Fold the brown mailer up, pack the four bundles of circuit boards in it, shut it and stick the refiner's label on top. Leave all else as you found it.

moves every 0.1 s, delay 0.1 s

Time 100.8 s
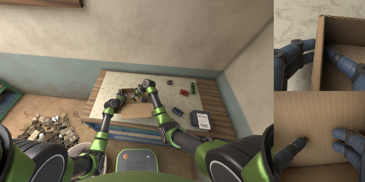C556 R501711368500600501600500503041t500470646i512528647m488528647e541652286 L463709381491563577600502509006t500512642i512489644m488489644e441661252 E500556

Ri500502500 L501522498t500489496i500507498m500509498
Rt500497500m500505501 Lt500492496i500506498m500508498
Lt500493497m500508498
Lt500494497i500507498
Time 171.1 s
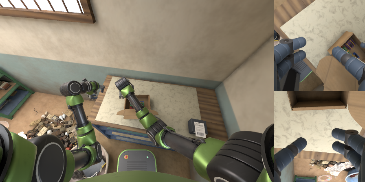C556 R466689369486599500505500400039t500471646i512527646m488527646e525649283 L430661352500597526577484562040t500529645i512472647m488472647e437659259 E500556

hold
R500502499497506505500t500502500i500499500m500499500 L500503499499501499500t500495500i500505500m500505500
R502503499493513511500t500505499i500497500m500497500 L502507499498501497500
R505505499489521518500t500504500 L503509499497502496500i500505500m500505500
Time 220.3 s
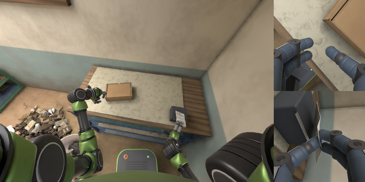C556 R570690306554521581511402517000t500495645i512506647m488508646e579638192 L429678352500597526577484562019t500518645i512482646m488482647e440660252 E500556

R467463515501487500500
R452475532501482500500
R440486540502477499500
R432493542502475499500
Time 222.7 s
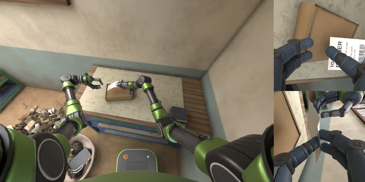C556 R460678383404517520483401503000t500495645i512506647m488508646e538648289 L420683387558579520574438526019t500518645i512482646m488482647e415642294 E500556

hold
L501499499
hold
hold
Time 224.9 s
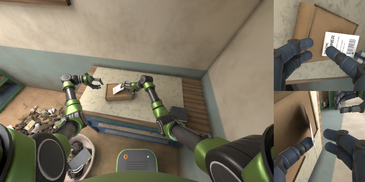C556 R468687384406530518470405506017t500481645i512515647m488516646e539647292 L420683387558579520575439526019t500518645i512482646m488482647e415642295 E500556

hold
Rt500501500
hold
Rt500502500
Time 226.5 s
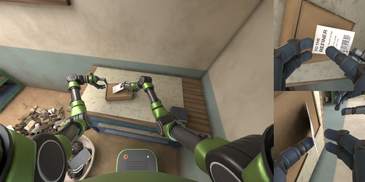C556 R467689387409533525468406509015t500484645i512516647m488516646e538647292 L432684388558579520575439526019t500518645i512482646m488482647e421645293 E500556

R502517500496501484500 L547529502
R501511500497500488500 L532532501
L519531500
R501501499t500499499 L509528499
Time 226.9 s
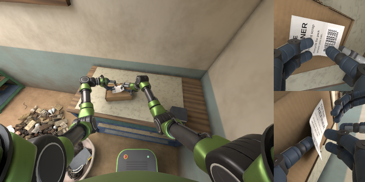C556 R467696387416548524454412513015t500483646i512516647m488516646e534645294 L449693389558579520575439526019t500518645i512482646m488482647e428648291 E500556

R501499499500500499500 L504524499
L502516499
L502513498i500496502m500495502
R502501499 Lm500491502
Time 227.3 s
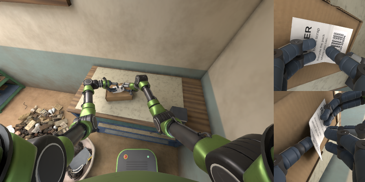C556 R467696388417550524452413514017t500482646i512516647m488516646e534644296 L450699390558579520575439526013t500518645i512487645m488489645e428647294 E500556

Li500491503m500489503
Rt500502499 Li500490503m500487504
Li500488504m500485504
Li500487504m500484504
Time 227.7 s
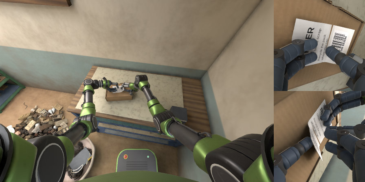C556 R467696389417550524452414514017t500482646i512516647m488516646e534644297 L450699391557580520575440526012t500518645i512488645m488490644e428647294 E500556

Li500486504m500483504
R503500500 Li500485504m500482504
R504500500t500502499 Li500485504m500481504
R505500500 L503511498500501498500i500484505m500480505
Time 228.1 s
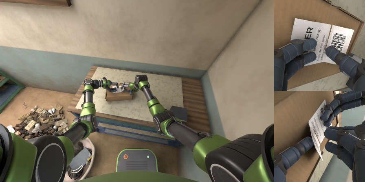C556 R467696389417550524452414514016t500483645i512516647m488516646e534644297 L450699391557580520575440526014t500518645i512487645m488488645e428647294 E500556

R506500500 Li500483505m500479505
R507500500 L503512498m500478505
R508500500 Li500482505m500477505
R508500500t500502499 Li500481505m500476505
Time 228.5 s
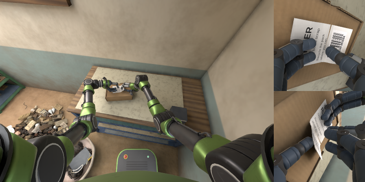C556 R468696389417550524452414514016t500482646i512516647m488516646e534644297 L451699391557579520575439526014t500518645i512486645m488488645e428647295 E500556

R508500500 Li500480505m500475505
R509500500 Li500479505m500474505
R508500500t500502499 Li500478505m500473505
R507501501 Lm500472505
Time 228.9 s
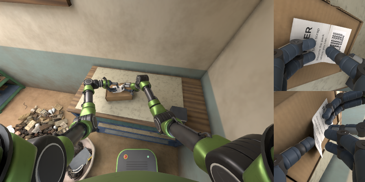C556 R470696389417550524452414514014t500485645i512516647m488516646e535645297 L450699391557579520575439526015t500518645i512486645m488487645e428647295 E500556

R506501501t500499500 Li500478505m500472505
R509500501 Li500478505m500472505
R513499500t500498501 Lm500471505
R520496500500500502500t500498501 Li500477505m500470505
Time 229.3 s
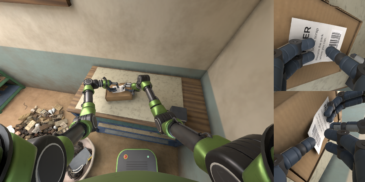C556 R472696389417550524452414514014t500485644i512516647m488516646e536645296 L450699391558579520575439526016t500518645i512485646m488486645e428647295 E500556

R527492500501500503500 Lm500469505
R533489501501500505500 Li500476505
R536487500502500505500 Lm500468505
R531489500501500505500 Li500475505m500468505
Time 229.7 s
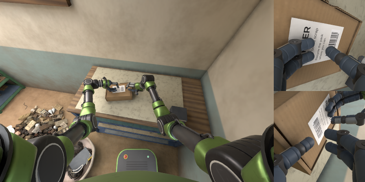C556 R480694388416548525454412513015t500483645i512516647m488516646e539647294 L450698391558579520575439526017t500518645i512484646m488485646e427647295 E500556

R520493501 Lm500467505
R508497501 Li500475505
Li500475505m500467504
Lm500466504
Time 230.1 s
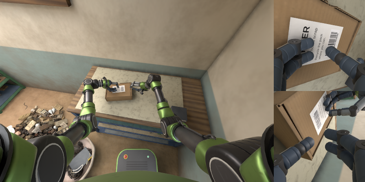C556 R487691388414544525458410512015t500483645i512516647m488516646e543649292 L450698392558579520575439525018t500518645i512483646m488484646e427646295 E500556

Li500475505
Lm500465504
Li500475505
R499501502 Li500474505m500465504
R498502503
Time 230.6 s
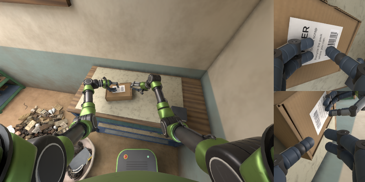C556 R487691388414544525458410512015t500483645i512516647m488516646e543649292 L450698392558579520575439525018t500518645i512483646m488484646e427647295 E500556

Lm500464504
hold
hold
R511497501501500502500 L500504498
R524492501501500504500 L499494498m500464503
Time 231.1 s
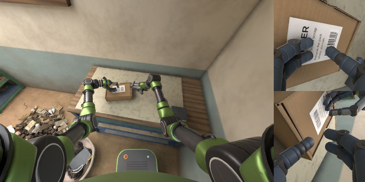C556 R487691389414544525458410512015t500483645i512516647m488516646e543648293 L450698392558579521575439525019t500518645i512482647m488483647e427647295 E500556

R537486500501500505500 L493492500
R541481499502500505500 L488497501i500480502
R535482498 L487508500i500487501m500477501
R525486498501500502500 L491517499i500492500m500483501
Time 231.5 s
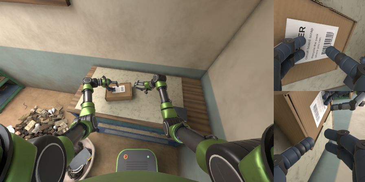C556 R497687388412539526462408511015t500483645i512516647m488516646e547650289 L449695391558579520575439526033t500518645i512469650m488468649e427647293 E500556

R513493498 L494519498i500495500m500486501
R505497500 L496515499i500495500m500486502
L499506499i500495500m500485502
L503498500i500494501m500484503
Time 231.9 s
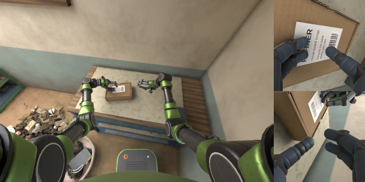C556 R503684388411537526464407510015t500483645i512516647m488516646e549650290 L447697392558579520575438525025t500518645i512476648m488476648e426645297 E500556

L513496501i500495501m500485503
L521498502i500497501m500487503
L521507501i500504499m500492502
L516515499i500508498m500496501
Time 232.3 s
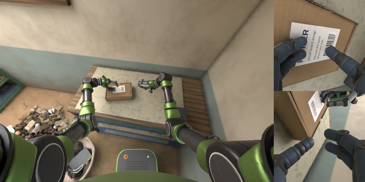C556 R504684387411538526464407511016t500483645i512516647m488516646e550650288 L450696392558579519575439526030t500518645i512472649m488471649e428646294 E500556

L509516498i500509498m500497501
L506512498m500495502
L505502499m500492503
L508493499
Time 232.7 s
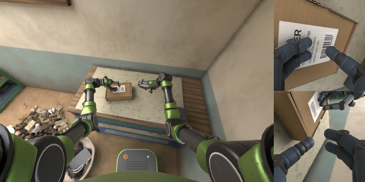C556 R504684388411538526464407510016t500483645i512516647m488516646e550650289 L453698393558579520575439526020t500518645i512481647m488482647e429646296 E500556

L516492500m500490503
L524496501
L522505501m500497501
L515513500m500499500
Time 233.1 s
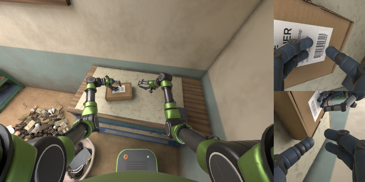C556 R504684387411538526464407511016t500483645i512516647m488516646e550650288 L457696392558579519575439526023t500518645i512482647m488475649e430647293 E500556

L507514499m500501500
L503510498
L504499499m500494502
L507491499
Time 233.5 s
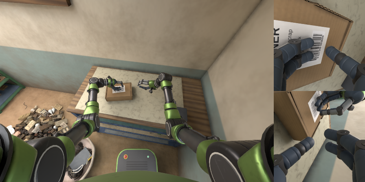C556 R504684388411538526464407510016t500483645i512516647m488516646e550650289 L460698394558579520575439525017t500518645i512484646m488484646e431646295 E500556

L516490500m500492502
L522494501
L520504501m500501499
L513512500m500504499
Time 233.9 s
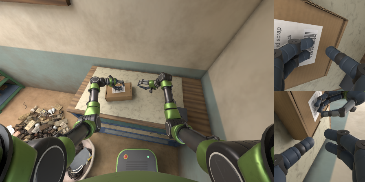C556 R504684387411538526464407511016t500483645i512516647m488516646e550650288 L464696393558579520575439526022t500518645i512482647m488477648e433647293 E500556

L506512500
L502509499m500501500
hold
Lm500496501
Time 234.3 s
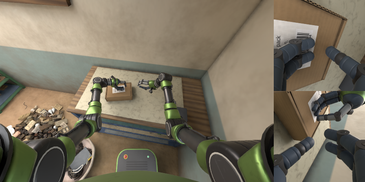C556 R504684387411538526464407510016t500483645i512516647m488516646e550650288 L467699394558579520575439525016t500518645i512485646m488486645e434647295 E500556

Li500495501m500494502
hold
Li500494502m500493503
Li500493502m500492503
Lm500491503
Li500492502m500490503
R502499499
Li500491502m500489503
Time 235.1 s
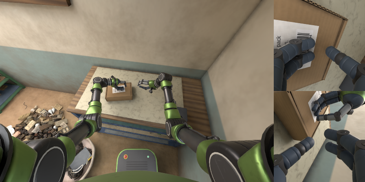C556 R504684388411538526464407510016t500483645i512516647m488516646e550650289 L467699394558579520575439526016t500518645i512485646m488486645e434647295 E500556

Li500491503m500489503
Li500491503m500488503
R500500499 Li500490503m500488504
Lm500487504
Li500490503
R501497500t500491500i500508500m500508500 L501499499t500509500i500480502m500477502
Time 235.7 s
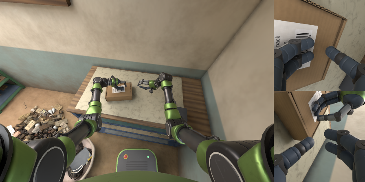C556 R504683387411538526464407510016t500483645i512516647m488516646e550650289 L467698395558579520575439526017t500518645i512484646m488485646e434647296 E500556

R503493500t500483500i500517500m500517500 L501488499t500517500i500469501m500466501
R505489501t500476500i500524500m500524500 L491472496t500522500i500459498m500456498
R505486500 L473456489i500463497m500459497
R505484499t500490500 L451450487i500474496m500470495
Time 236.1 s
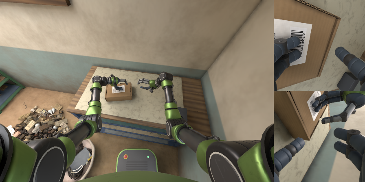C556 R505681387411538526464407511053t500464646i512534647m488534647e550650288 L466693394558579520575439526065t500537646i512455647m488455647e434647294 E500556

R504484499m500504500 L434454490i500502500m500499499
R505485499 L423467493i500515502m500516502
R505487499 L418477496i500517502m500520503
R505488500 L418482495i500511501m500514502
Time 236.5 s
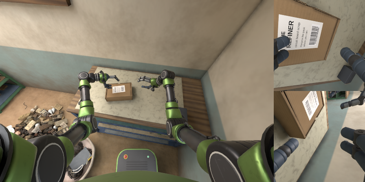C556 R507676387411538526464407510066t500458646i512541647m488541646e551650289 L446680391558579520574438525075t500542645i512451646m488448645e428647292 E500556

R505489499 L421484492
R505488499 L428485489
R505488498 L437486487
R505490498 L453489488i500501500m500501500
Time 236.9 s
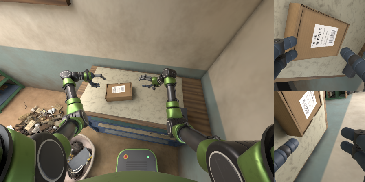C556 R508673387411538526464407510066t500458646i512541647m488541646e552650289 L420675389559579520574438525067t500542645i512458646m488458647e416642296 E500556

L473493492
R502497499
hold
hold
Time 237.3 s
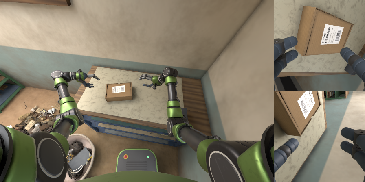C556 R509671387411538526464407510066t500458646i512541647m488541646e552650289 L411673387559579520574438525067t500542645i512459646m488458647e410639297 E500556

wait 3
R501499498
R501499498 L501498498
hold
hold
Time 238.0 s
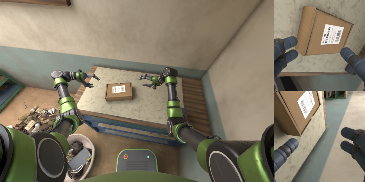C556 R509671387411538526464407510066t500458646i512541647m488541646e552650289 L411673387558579520575438525067t500542645i512459646m488459647e410639297 E500556

hold
hold
hold
hold
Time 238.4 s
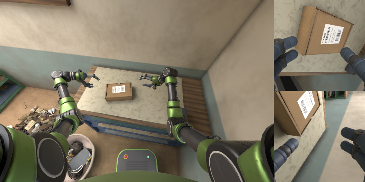C556 R509671387411538526464407510066t500458646i512541647m488541646e552650289 L411672387558579520575438525067t500542645i512459646m488459647e410639297 E500556

hold
hold
hold
hold
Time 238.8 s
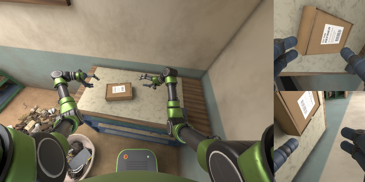C556 R509671387411538526464407510066t500458646i512541647m488541646e552650289 L411672387558579520575438525067t500542645i512459646m488459647e410639297 E500556

done
